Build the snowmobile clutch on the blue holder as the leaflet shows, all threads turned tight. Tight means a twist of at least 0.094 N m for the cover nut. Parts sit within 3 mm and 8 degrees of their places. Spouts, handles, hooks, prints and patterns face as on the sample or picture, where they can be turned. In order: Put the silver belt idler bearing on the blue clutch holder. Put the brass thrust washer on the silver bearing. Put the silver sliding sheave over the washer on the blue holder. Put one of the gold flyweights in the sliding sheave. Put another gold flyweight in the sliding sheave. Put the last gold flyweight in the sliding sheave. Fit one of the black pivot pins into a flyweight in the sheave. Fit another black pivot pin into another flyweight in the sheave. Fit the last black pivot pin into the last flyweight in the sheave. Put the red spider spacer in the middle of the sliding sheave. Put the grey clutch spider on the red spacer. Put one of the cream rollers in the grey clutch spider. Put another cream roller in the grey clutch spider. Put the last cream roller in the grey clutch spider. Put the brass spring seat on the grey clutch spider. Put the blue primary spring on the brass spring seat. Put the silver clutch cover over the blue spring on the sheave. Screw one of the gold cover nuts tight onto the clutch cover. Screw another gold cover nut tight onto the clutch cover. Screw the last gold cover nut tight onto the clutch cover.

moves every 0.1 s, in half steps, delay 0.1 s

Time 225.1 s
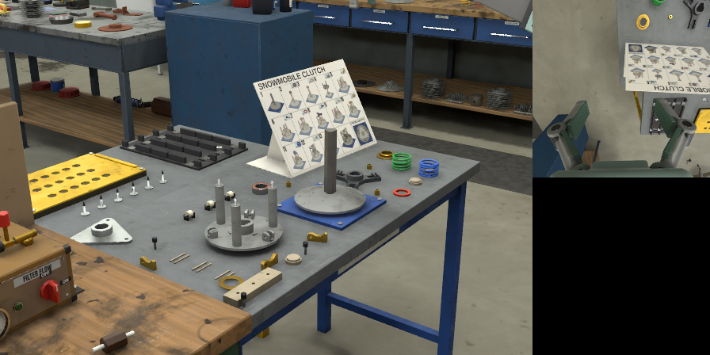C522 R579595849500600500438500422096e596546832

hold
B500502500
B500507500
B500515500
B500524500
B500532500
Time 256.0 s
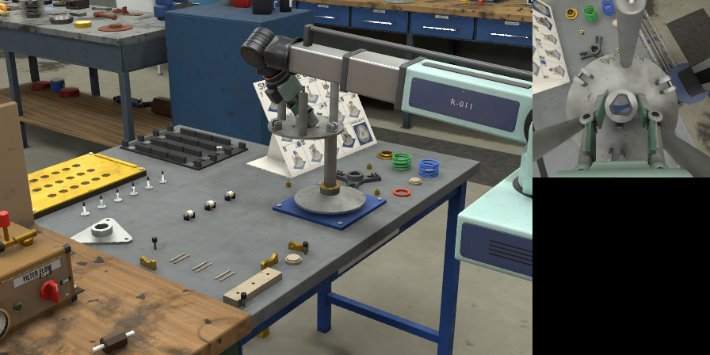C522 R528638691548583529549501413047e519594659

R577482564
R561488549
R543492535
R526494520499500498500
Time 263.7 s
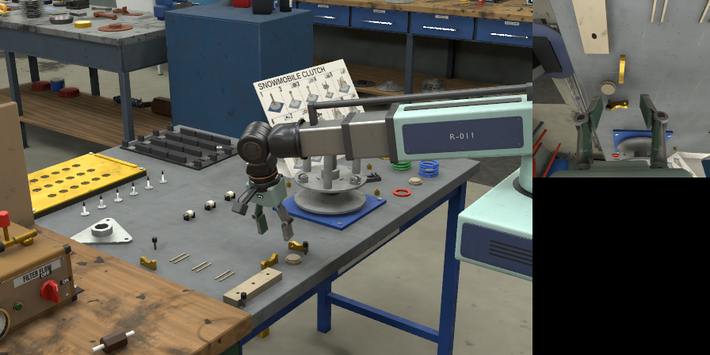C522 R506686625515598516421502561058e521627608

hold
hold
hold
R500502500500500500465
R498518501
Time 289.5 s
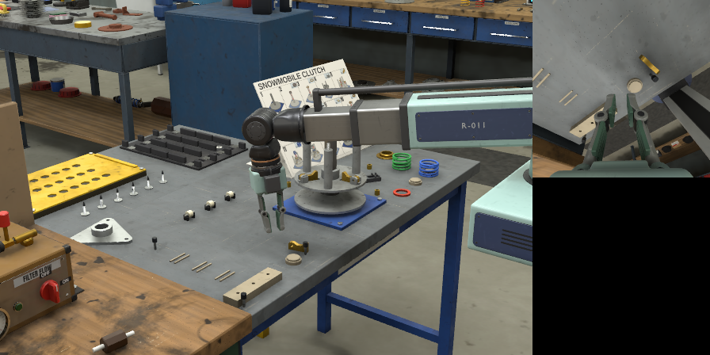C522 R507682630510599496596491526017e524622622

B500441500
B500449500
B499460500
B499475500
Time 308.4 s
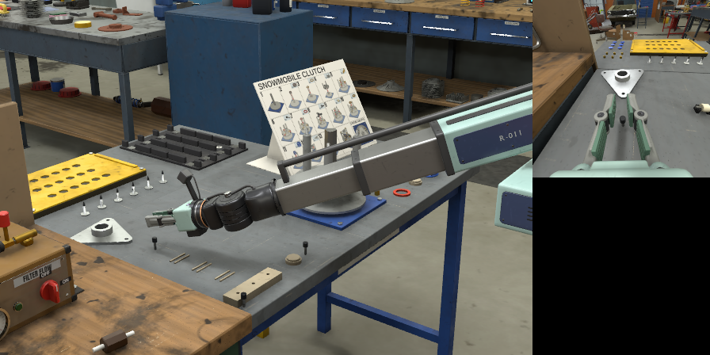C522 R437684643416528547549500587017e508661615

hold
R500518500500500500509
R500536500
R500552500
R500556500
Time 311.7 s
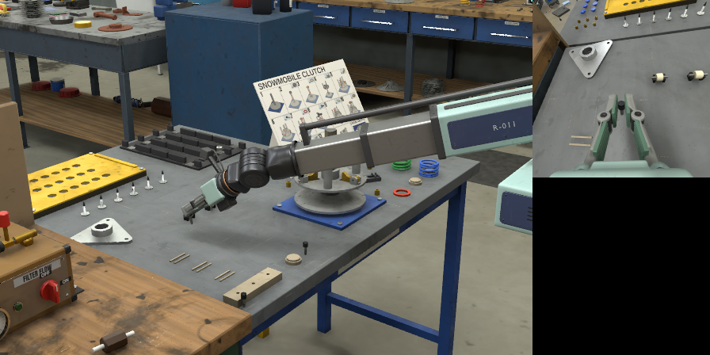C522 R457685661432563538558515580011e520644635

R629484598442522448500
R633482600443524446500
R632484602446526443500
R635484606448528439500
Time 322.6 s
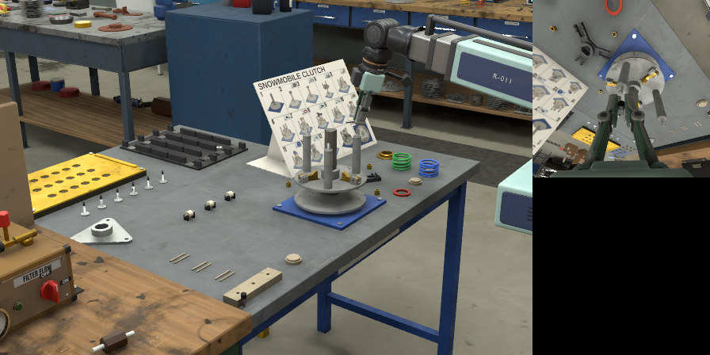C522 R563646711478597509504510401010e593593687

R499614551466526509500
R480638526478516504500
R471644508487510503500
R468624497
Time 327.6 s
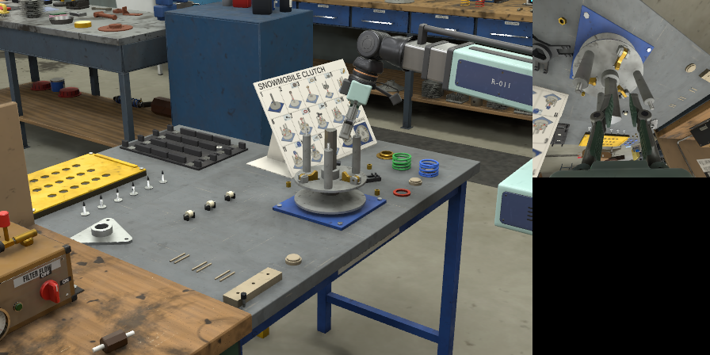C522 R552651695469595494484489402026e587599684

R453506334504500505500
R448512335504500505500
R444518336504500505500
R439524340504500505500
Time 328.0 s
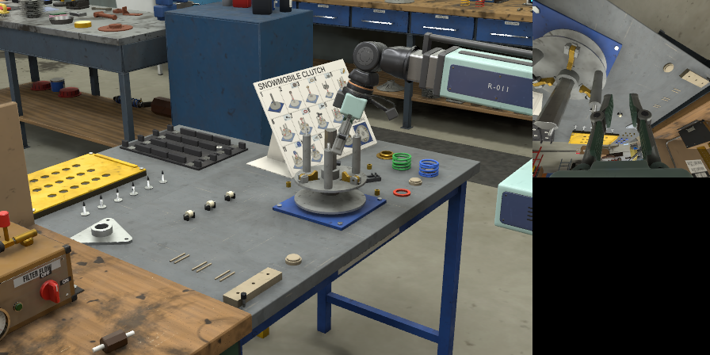C522 R544652669467594497484491402026e585600660

R436528342504500505500
R432532343504500505500
R428536345504500505500
R425540348505498506500
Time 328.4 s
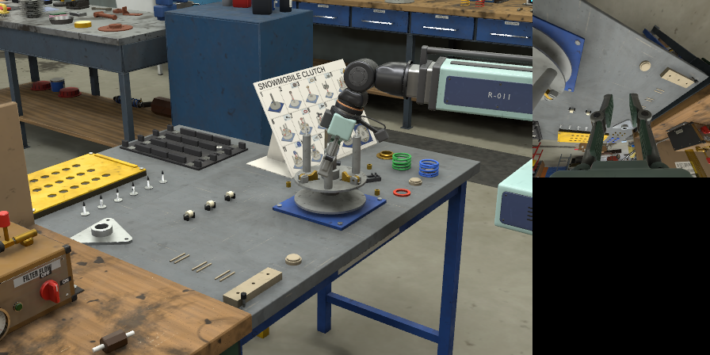C522 R534656644465594500484494402026e579603639

R421544352
R417548354504498505500
R416552355504500505500
R414556359504500505500
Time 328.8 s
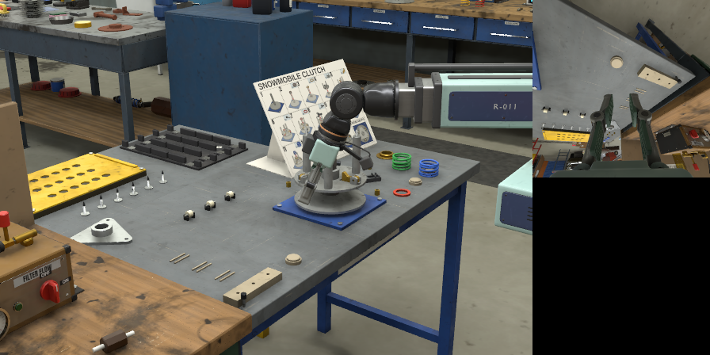C522 R522663621463593502484496401026e569609619

R412558361504500505500
R409560366504500505500
R407564367504500505500
R409564373
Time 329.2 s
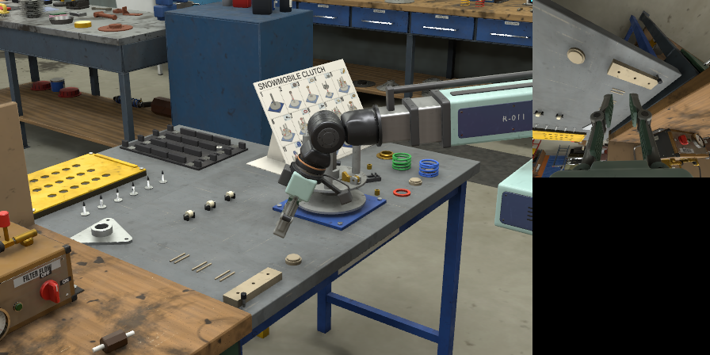C522 R508672599461592505484498401026e557617600

R415562384502500503500
R428552404502500503500
R444540427
R463526453
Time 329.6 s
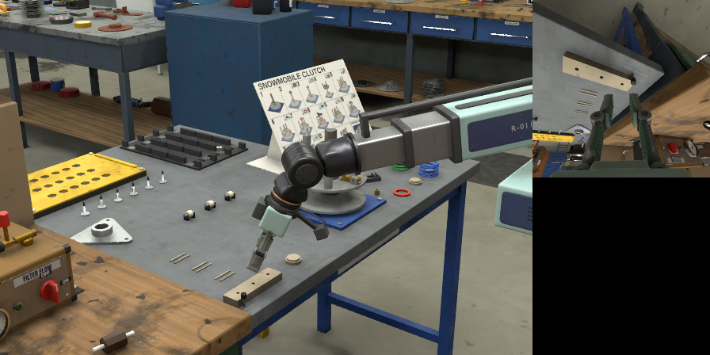C522 R495682581459591507484500401026e544625584

R480514475
hold
hold
hold
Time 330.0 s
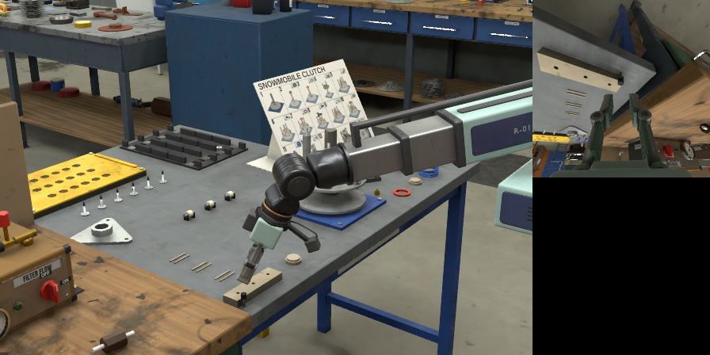C522 R492684577459591507484500401026e539629578

hold
R500518500
R501536502
R501552502
R501556502
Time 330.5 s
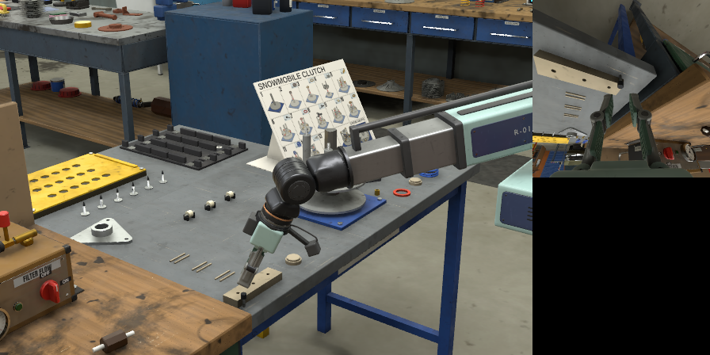C522 R492687577459591507484500401026e539630578

R500548500
R500538500
R500522500
R500512500
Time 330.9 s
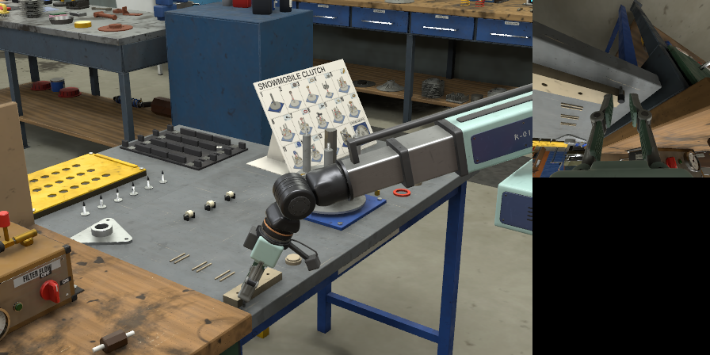C522 R492695577459591507484500401026e539637578

hold
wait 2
R500500500500498500474
hold
hold
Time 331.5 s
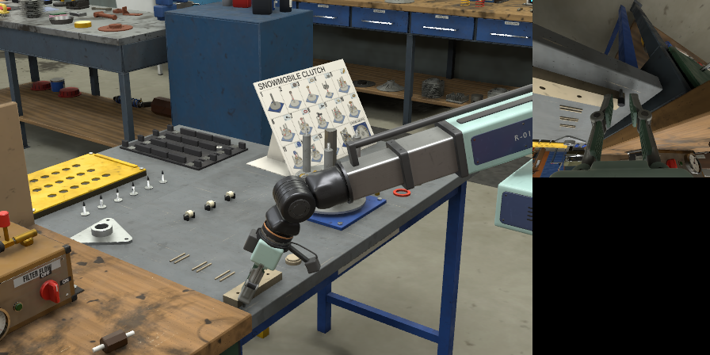C522 R492696577459591507484500401026e539638578

hold
hold
hold
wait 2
R502480503
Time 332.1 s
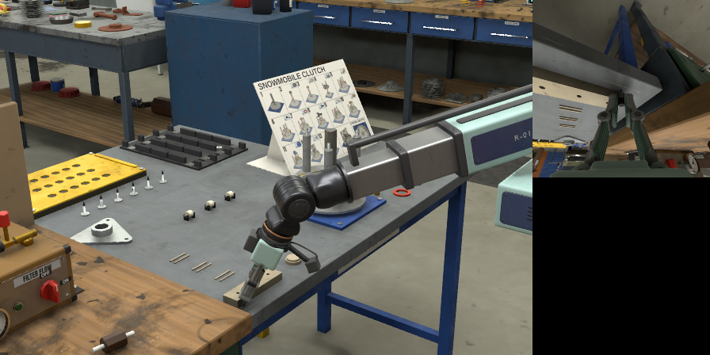C522 R492696577459591506485500401010e539638579

R506462508503500498500
R518450529511496491500
R530452552519490483500
R547460587528484471500
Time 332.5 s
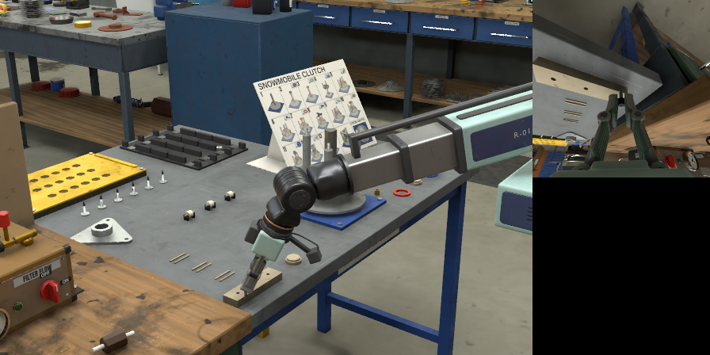C522 R493690579460591508486503401010e540634579

R564470615535478460500
R577476638542474453500
R583478650544470446500
R590480658545470440500
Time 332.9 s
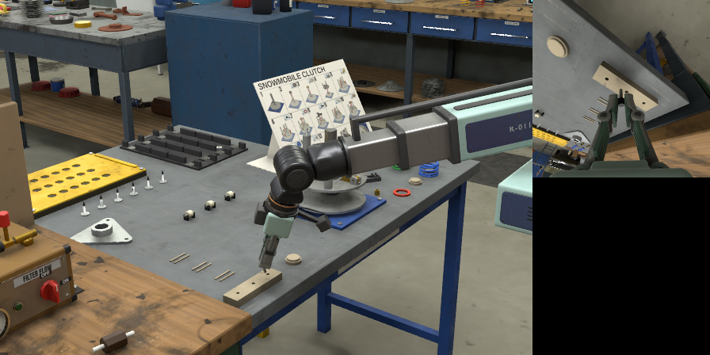C522 R503685597477595522500522403010e540628586

R591480660542470437500
R591480660541470435500
R591480660540472434500
R591480660536472432500
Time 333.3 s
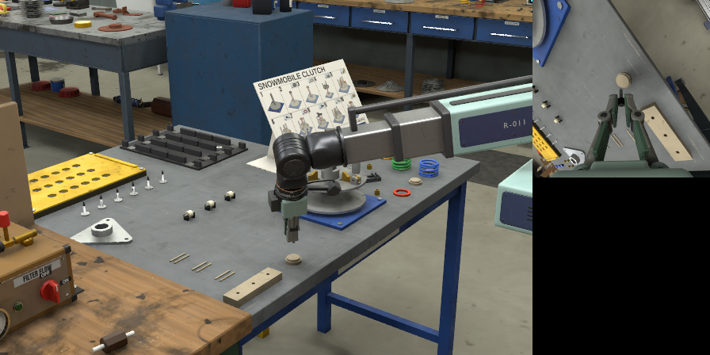C522 R517682621503591541526539412010e540627598

R591482660533474429500
R589484661531476428500
R589486661529476427500
R588488657526478426500
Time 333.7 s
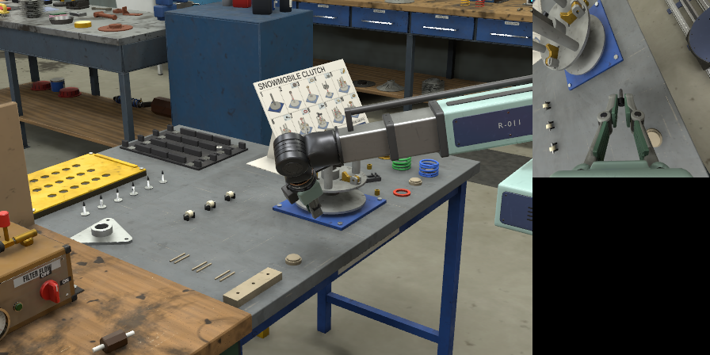C522 R531680646527577558553539424010e540630610

R586492651525482428500
R577496635521486433500
R565500617516488442500
R550504590513492455500
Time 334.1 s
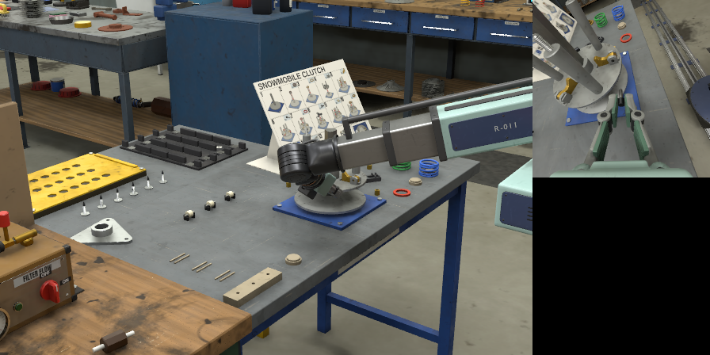C522 R544678669546555570572524434010e541640624

R535504564508494468500
R519504538505496481500
R509502518503498490500
hold
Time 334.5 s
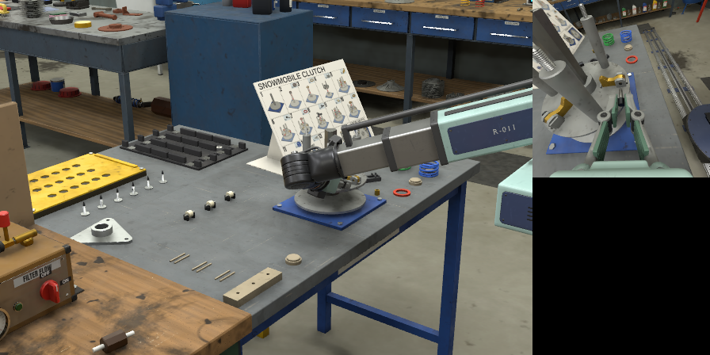C522 R549679679552543574577514438010e543647632

hold
hold
R502500503
R505502506500502500500
R507502509
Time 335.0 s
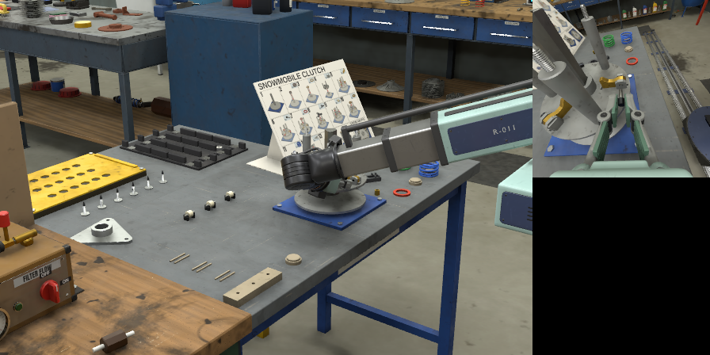C522 R549679680553542574577513438010e543647633

R507500509
R507500509
R507500509
R509500511
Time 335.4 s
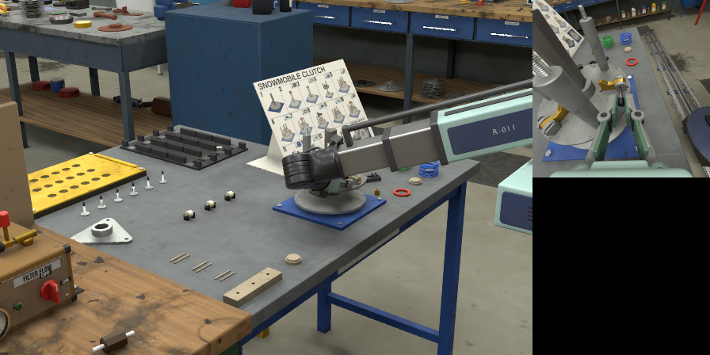C522 R551679681553542573577513437010e543647634

R510500513
R513500513
R514500515
R511500514
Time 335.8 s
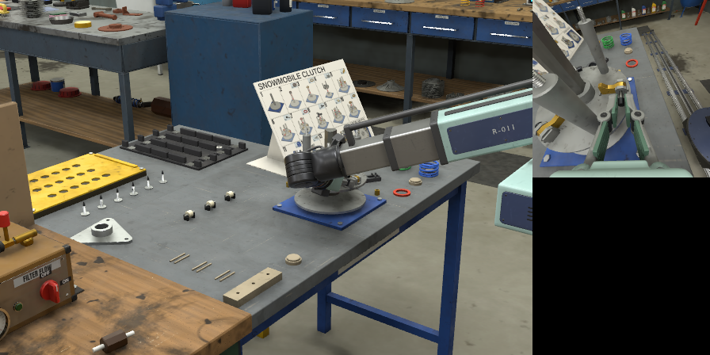C522 R552679683553542573577513437010e545647636

R510500513
R509500511
R506500508
R505500506
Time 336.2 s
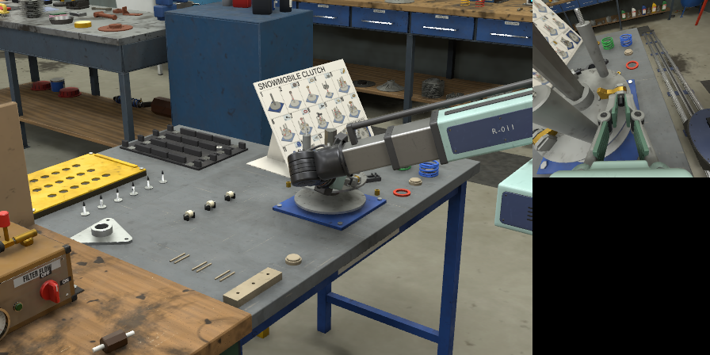C522 R554679685553542573577513437010e546647637

hold
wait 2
R500500500500500500510
R500500500500500500506
hold
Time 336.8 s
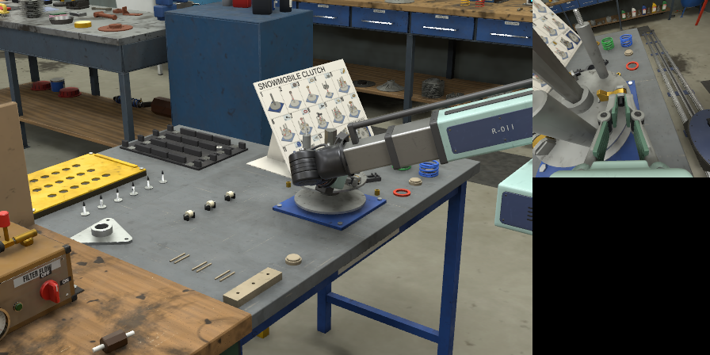C522 R554679686553542573577513437010e547647638

hold
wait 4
R500490500
R501472502
R508458501498500501500
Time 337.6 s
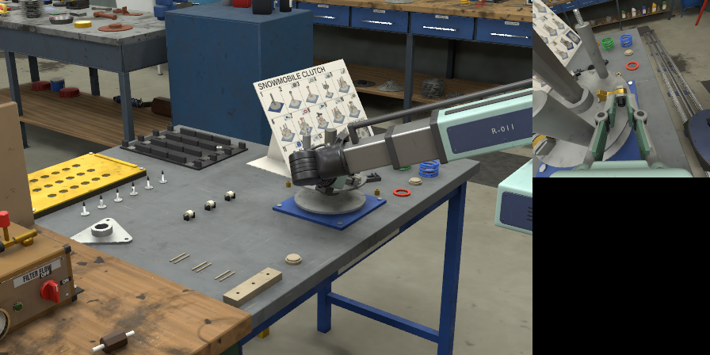C522 R554679686553542573577513437016e547647638

R518454501497500502500
R538464503492500503500
R563480509486500505500
R592494520479498509500
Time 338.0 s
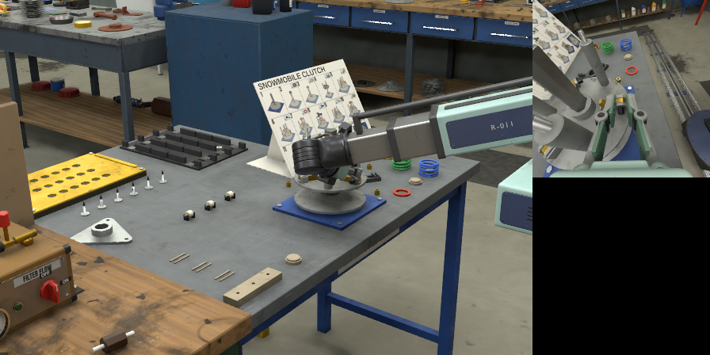C522 R557673686553544573576513437016e550641638

R619506537470498513500
R632520557463496518500
R634534578460496521500
R620548599459496522500
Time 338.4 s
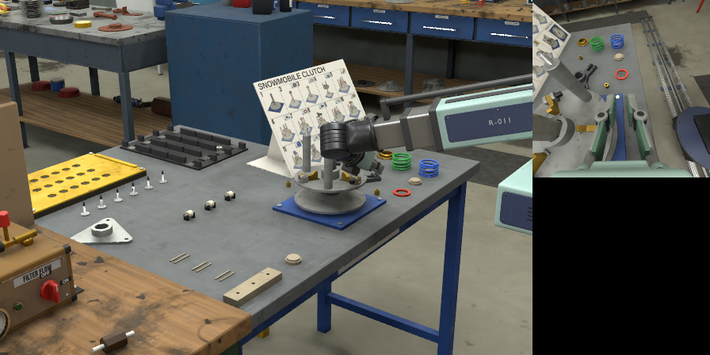C522 R573673691549557566576508436016e567634645

R599558615460496521500
R577564622462496519500
R555564620468496517500
R537556603475496514500
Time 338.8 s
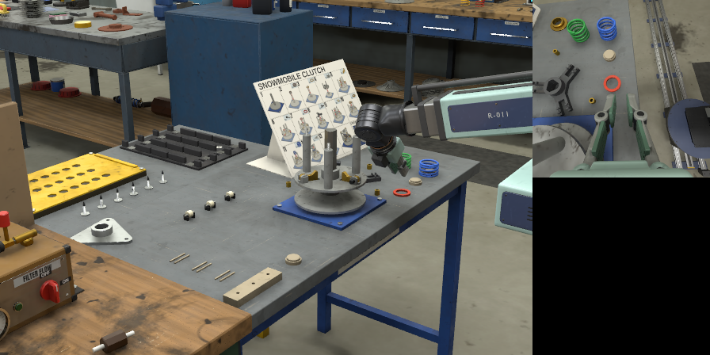C522 R590681707541575552577503436016e586632663

R521544582483496511500
R512530554489498506500
R504516532
hold
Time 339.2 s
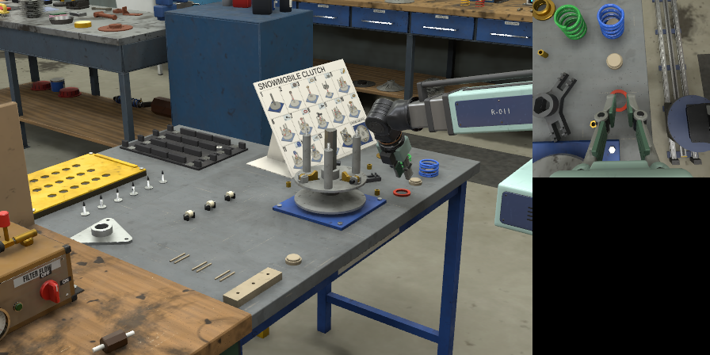C522 R595689721534583543578500438016e592635680

hold
hold
hold
R500500500500500500540
R500500500498500501540
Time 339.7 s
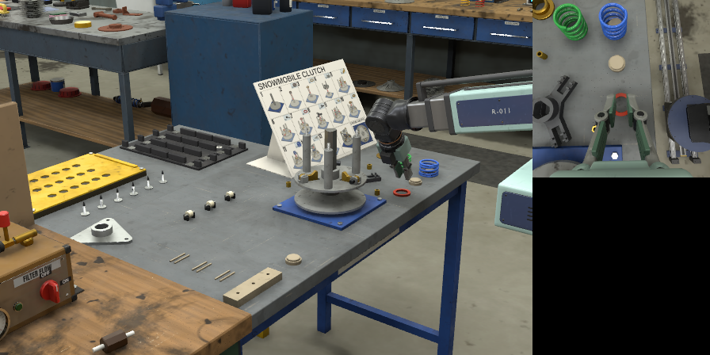C522 R595689723534584543578500438016e592635682

R500500500498500501540
R500500500500500500530
hold
hold
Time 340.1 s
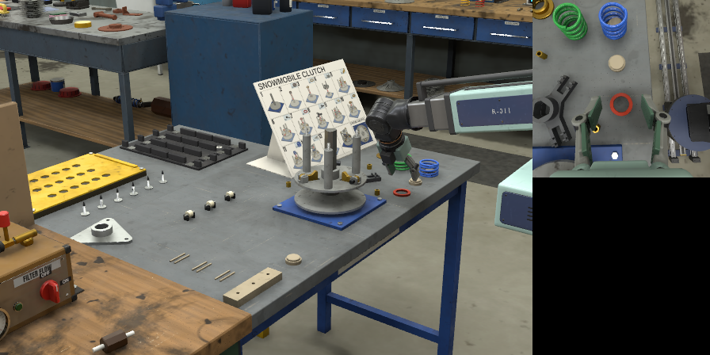C522 R595689723534584542578500438062e592635682

R500510500
R498528501
R500544503
R500554503
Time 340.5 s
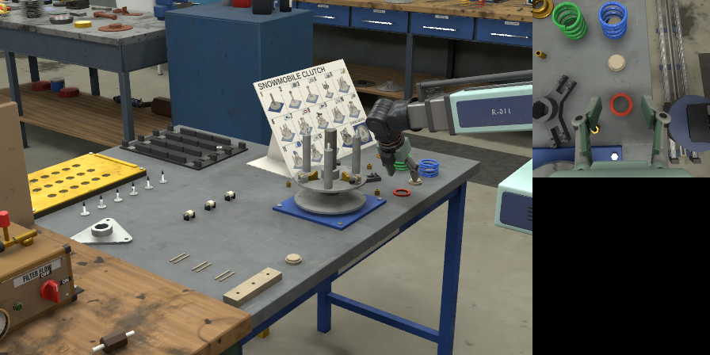C522 R595691723534584543578500438062e592636682

R501552502
R500544500
R500530500
hold
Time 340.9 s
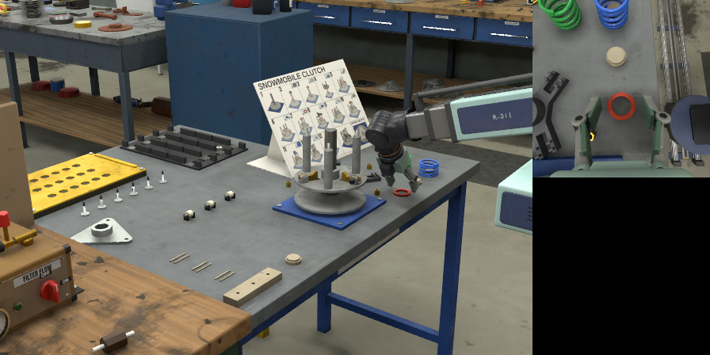C522 R595699724534584543578500438062e592643682

hold
hold
hold
R500500500498498501473
hold
